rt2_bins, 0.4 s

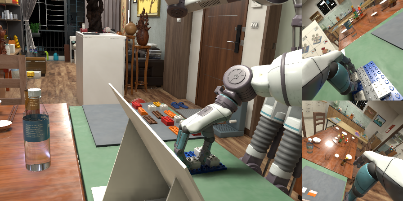R 639 -187 514, 0 0 -100, 100 0 0, 119, tips 21 -14 152, 30 130 154, 6 130 155. L 502 354 32, 2 4 -100, -98 -19 -2, 29, tips 20 -33 153, 34 -82 154, 8 -82 154. Camera 779 1088 398, -19 -95 -25, -98 18 5

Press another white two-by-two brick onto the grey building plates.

0 128 128 128 128 128 128 0 128 128 128 128 128 128 128 128 128 129 122 153 128 128 128 179 128 132 128 128 125 128 128 125 128
